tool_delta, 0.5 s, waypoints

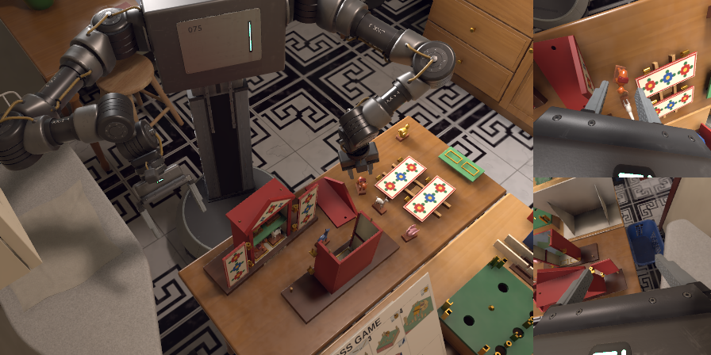R -216 973 572, 41 71 -58, -81 0 -58, 110. L 275 1214 879, 22 97 9, 96 -23 14, 47. Base. Camera 1314, -1 82 58, 100 1 0

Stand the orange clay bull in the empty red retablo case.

R500500500 L499501555499501499500 B500500500
